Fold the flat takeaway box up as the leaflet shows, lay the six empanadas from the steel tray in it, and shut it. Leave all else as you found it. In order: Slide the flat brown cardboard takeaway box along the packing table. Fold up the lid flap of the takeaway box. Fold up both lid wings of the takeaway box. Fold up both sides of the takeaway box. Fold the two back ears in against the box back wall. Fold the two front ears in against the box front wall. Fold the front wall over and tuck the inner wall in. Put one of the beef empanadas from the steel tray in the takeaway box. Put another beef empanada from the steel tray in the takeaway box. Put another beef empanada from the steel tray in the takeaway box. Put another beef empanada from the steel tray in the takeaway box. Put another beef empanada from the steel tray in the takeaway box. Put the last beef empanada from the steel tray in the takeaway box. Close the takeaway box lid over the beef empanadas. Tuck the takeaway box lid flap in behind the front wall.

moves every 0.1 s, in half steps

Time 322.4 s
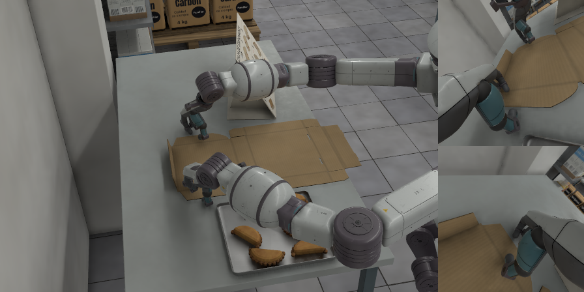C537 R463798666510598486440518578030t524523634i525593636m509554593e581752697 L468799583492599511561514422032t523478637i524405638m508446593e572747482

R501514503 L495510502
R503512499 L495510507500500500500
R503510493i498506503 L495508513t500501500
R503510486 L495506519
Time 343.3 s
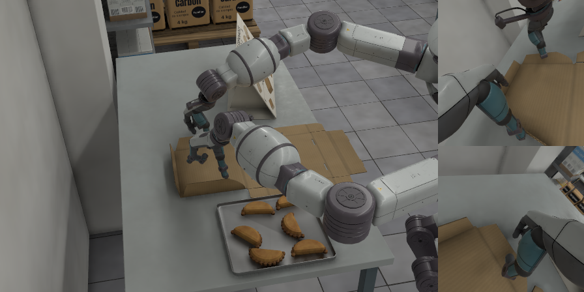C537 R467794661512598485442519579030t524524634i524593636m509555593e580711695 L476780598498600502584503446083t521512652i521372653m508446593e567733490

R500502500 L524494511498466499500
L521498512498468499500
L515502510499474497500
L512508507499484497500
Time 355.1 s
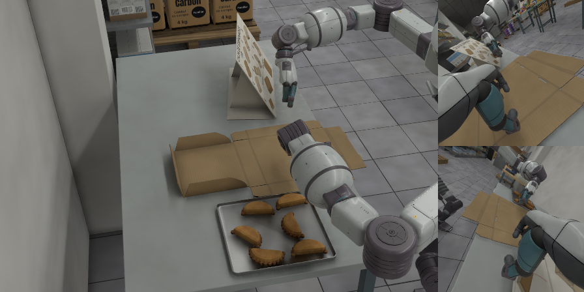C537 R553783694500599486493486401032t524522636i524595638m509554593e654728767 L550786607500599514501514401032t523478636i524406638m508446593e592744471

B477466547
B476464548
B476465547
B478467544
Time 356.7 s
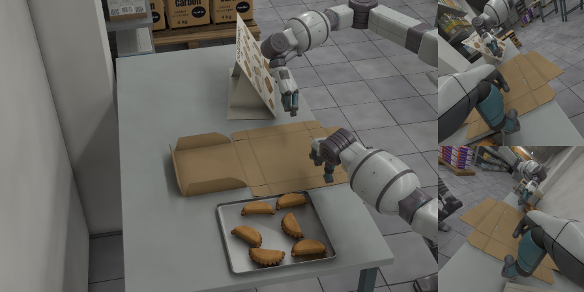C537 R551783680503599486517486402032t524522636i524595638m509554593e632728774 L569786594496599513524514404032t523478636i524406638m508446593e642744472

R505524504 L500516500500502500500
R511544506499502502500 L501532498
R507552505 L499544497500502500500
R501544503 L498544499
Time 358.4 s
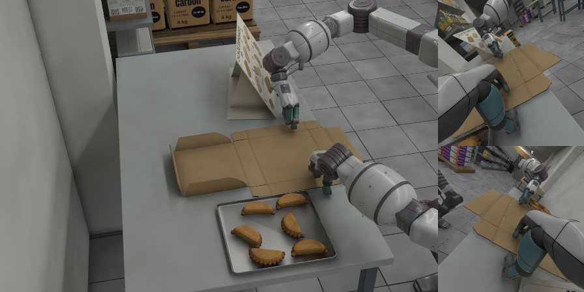C537 R552798680502599486516486402032t524522636i524595638m509554593e633733774 L569799595497599514523514404032t523478636i524406638m508446593e642751473

R502504490 L498504510
R502504484 L496502516
R504502478t500500501 L494502521
R506502479 L494502521t501501502
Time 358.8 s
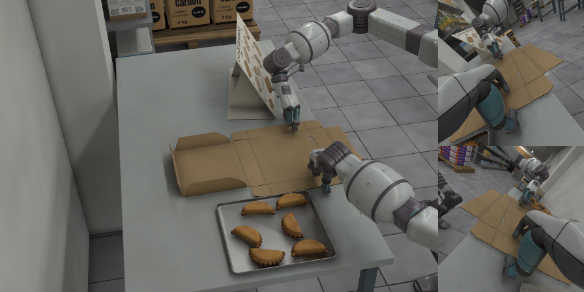C537 R552798677502599487516486402032t523522636i524595638m509554593e632733774 L568799597497599513523514404032t523478636i524406638m508446593e640751474

R503502486 L496502516
hold
L500506506
Rt501503499 Lt501497500
R502506494 Lt501496499
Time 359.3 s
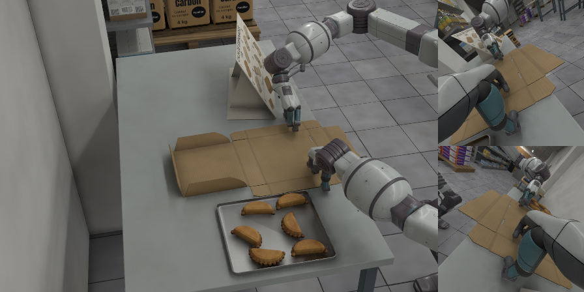C537 R553797676502599487516487402034t523519638i524595638m509554593e631733774 L568798599497599513523513404035t524481638i524406638m508446593e639751475

R502506490t501504499 L498508510
R504506484501500498500 L498506516500500500500t501495498
R505504481504500500500t500505498 L498504521496500499500t500495498
R506500479511500500500t500507497 L498502523491500496500t500493498
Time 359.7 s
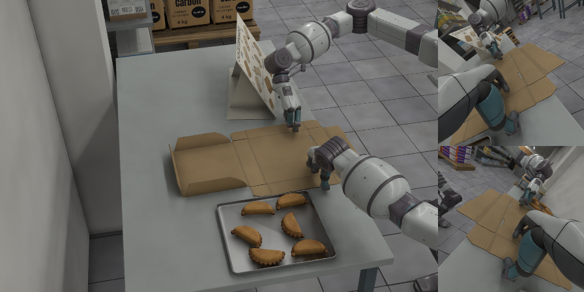C537 R553797675501600490516490402037t524517639i524595638m509554593e631732773 L568798599498600509523510403037t524483639i524406638m508446593e638750476

R507496477521498502500 L497496525481502495500t500492497
R507488475530498505500t500510495 L496490526471502493500t499490496e439450547
R506482472534500506500t499511494 L496482526467500492500t499488494
R507480471534500506500t499513493e458468469 L496478528466498494500t498487493
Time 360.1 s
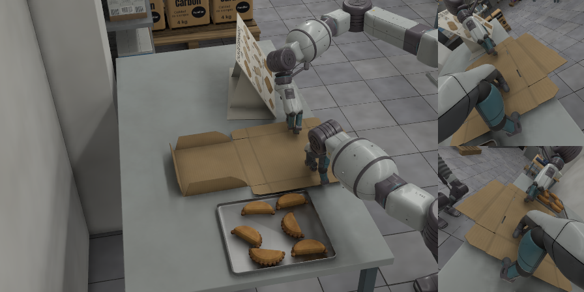C537 R553795674498599512516512402038t526515640i524594638m509554593e626729770 L567796601504599488523488403039t526485641i524406638m508446593e628742484

R508480469530500505500t497514492e457468467 L497478531470500495500t499485492
R506482472522500504500t497515492 L496480526478500496500t498484491
R504492491498498499500t496516491 L501488509502500501500t498484490
R499504513476498495500t496515490 L506500489524500505500t498484489
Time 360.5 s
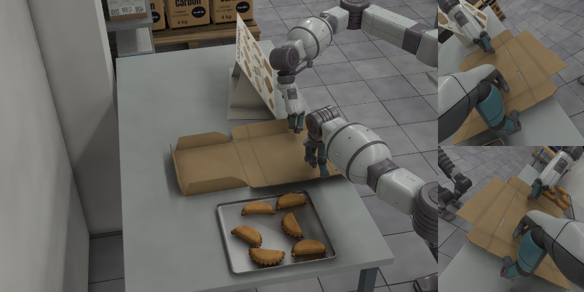C537 R553792673497598520516521403034t526520638i524594638m509554593e622725767 L567793601504598480523479405034t525480638i524406638m508446593e622735490

R494512526464500493500t496514490 L507510475536500507500t498486490e569548432
R492514527460500491500 L506514472540500509500t499489492e574550436
R493516525460500493500 L504516478540500509500
R493516525464502495500t500496504 L504518478536500507500t499505504
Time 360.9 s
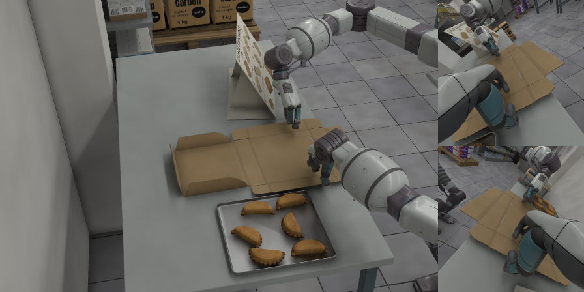C537 R552794678501600493516493402022t522532629i524594638m509554593e630730773 L568795597499600506523506403022t524468629i524406638m508446593e636745477

R496510516478502496500t501491506 L503508486524500505500t500509506
Rt501491506 Lt500509507
R499500502498500499500t501495503
hold
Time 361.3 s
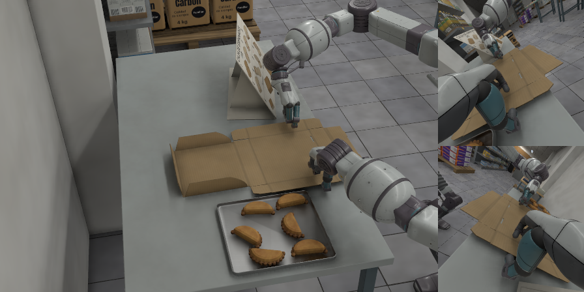C537 R552795679502599487516486402031t524523636i524594638m509554593e633732774 L568796596497599513523514404032t524477636i524406638m508446593e641750474

R500500500t500499501 L500502500
R501500498 L501502498
R501506498 L501508496
R501512498 L502512494
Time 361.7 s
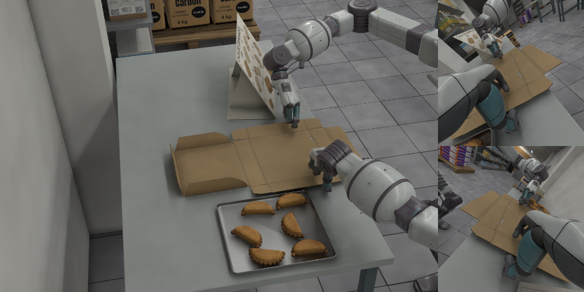C537 R552796678502599487516486402032t524522636i524594638m509554593e633732774 L569797596497599513523514404032t524478637i524406638m508446593e641750473

R502516501 L502516494
R502514501 L502514494
R503510499 L501510498499498502500
R501506496499498502500 Lt499501501
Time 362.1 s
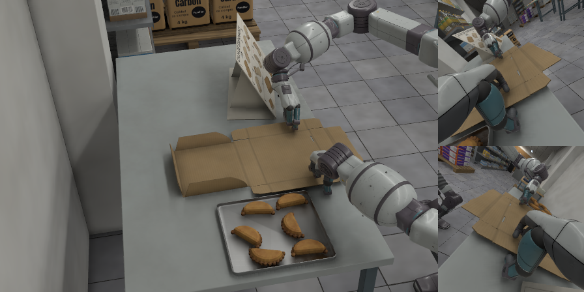C537 R553798678502599487516486402032t523522636i524594638m509554593e633733774 L569799595496599513523514404031t524477636i524406638m508446593e642751473

R500504496 L499504508502500501500
R501502492 L496504516t500502501
R501502485 L494504521
R503502482 L493502523
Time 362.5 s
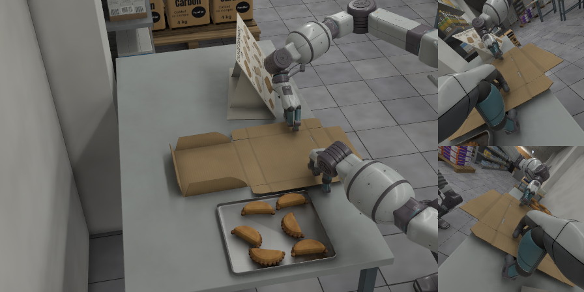C537 R553798676502599487517486402032t523522636i524594638m509554593e632733774 L568798598496599514523514404033t523479637i524406638m508446593e641752474

R502502488t501499501 L496502516
Lt501499500
L500504504500500500500
hold
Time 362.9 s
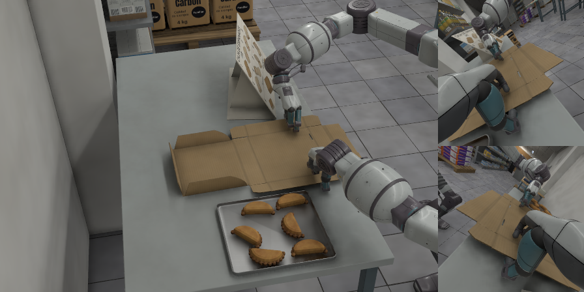C537 R553798675502599487517486402032t524521637i524594638m509554593e632733774 L568798599496599513523514404033t524479636i524406638m508446593e640752475

Rt500501500
R501504498 L499504502
R501504492 L499504508
R503502486 L497502514
R503500482506500500500 L496500516494500498500
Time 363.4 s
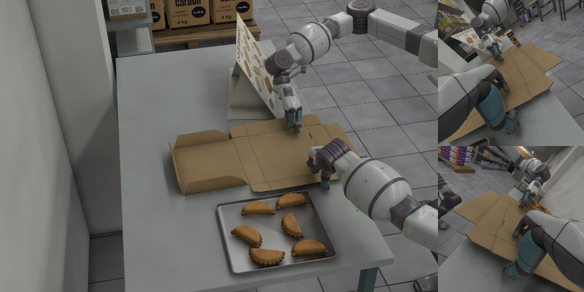C537 R554798674502599487517487402032t524522637i524594638m509554593e631733773 L568798600497599513523513404033t524479637i524406638m508446593e639752476

R502496484512500502500 L497498514489500496500t500499500
R504490484522500504500 L496492516479500494500
R504486484532500506500 L498486516469500492500
R505484481538500506500 L497482518464500493500t499497499e435436552
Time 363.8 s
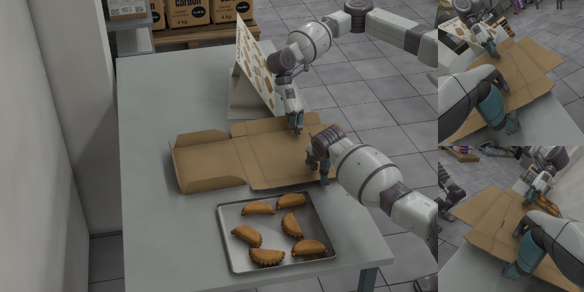C537 R554796672499600504517504401034t524520638i524594638m509554593e628731771 L568797602501600496523496403035t524481638i524406638m508446593e631746481

R503482480538500506500e461466472 L496482522464500493500t499496498
R506480474536500505500t499504498e455466466 L494480526464500493500t499495498
R506480472532500506500i500502501e456470464 L496480528469500492500
R505484476t499505497e472478477 L495482524t499494497
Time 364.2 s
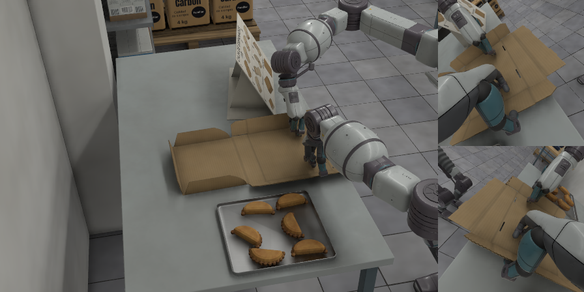C537 R555793670496597524516525404034t524520638i524594638m509554593e620725766 L567794604506597476523475406035t524481638i524406638m508446593e619735493

R501484485502500501500e492490493 L497484514500500500500
R498494510484500498500t500505498 L504492489518500505500t500494496
R495506535472500496500 L511506466529500507500
R490510548464500493500 L511510455536500507500
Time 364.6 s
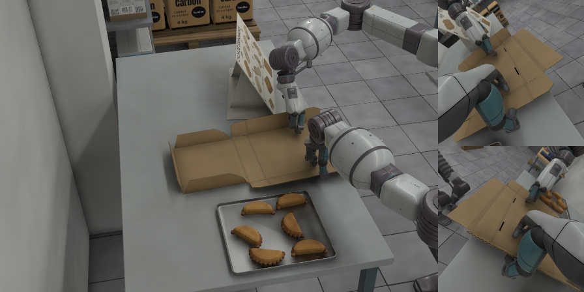C537 R554792672498599513517513402030t524524636i524595639m509554593e623726768 L568793602503599488523487404029t523475635i524406638m508446593e624738487

R490512548464500493500 L509514454538500508500
R491516540464500495500t499500500 L506516462538500508500
R494516526465500495500t500498501 L506516472533500508500t500501501
R497510514478502496500t500497501 L503510486521500506500t500503502
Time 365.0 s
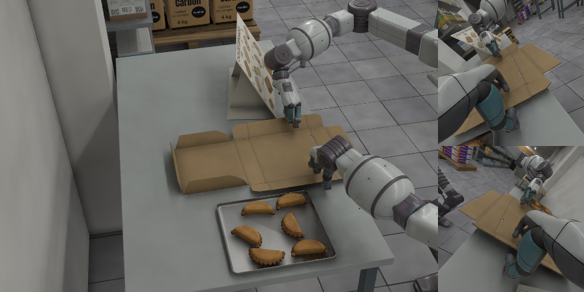C537 R553795678502599487517487402030t523523636i524595639m509554593e632732774 L569796596497599512523512403029t523475635i524406638m508446593e640749474

R498504506
hold
hold
R507512481510500502500 L497510507494500498500
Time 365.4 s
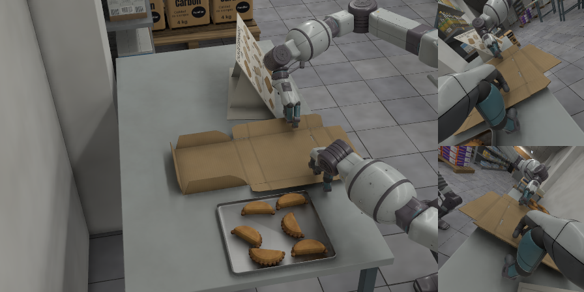C537 R553795678502599487516487402032t523522636i524595639m509554593e633733775 L569796596496599513523514404031t523477636i524406638m508446593e642751473

R514522464518502503500e479490488 L496516516489500496500e468482522
R513520454515502501500e476490484 L496516516487500495500e468484522
R509508459506500500500 L495510513490500498500e477490517
R506502472 L497506518
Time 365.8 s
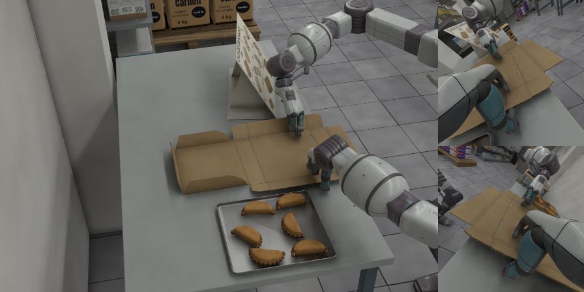C537 R555798670501600495516495401032t523522636i524594638m509554593e629731772 L568799598499600506523506403032t523478636i524407638m508446593e637749477

R505502487 L496500526496500499500t500501500
R502502494 L495498530488500498500
R501504496 L494494532476500495500i499499500
L494490528469500492500t500499500i499498501
